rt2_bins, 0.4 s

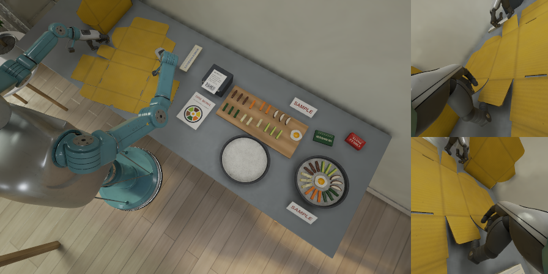R 640 -178 33, 10 9 -99, 70 70 14, 30, tips 13 16 107, 16 77 108, 6 44 74. L 641 186 33, 10 -10 -99, -69 71 -14, 29, tips 14 -16 107, 16 -77 108, 6 -44 75. Base. Camera 63 -655 1066, 24 12 -96, 31 -95 -5

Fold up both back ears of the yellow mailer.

0 128 155 153 128 128 128 184 130 129 127 128 128 128 128 128 128 128 101 153 128 128 128 184 129 128 128 128 128 128 128 128 128 128 128 128
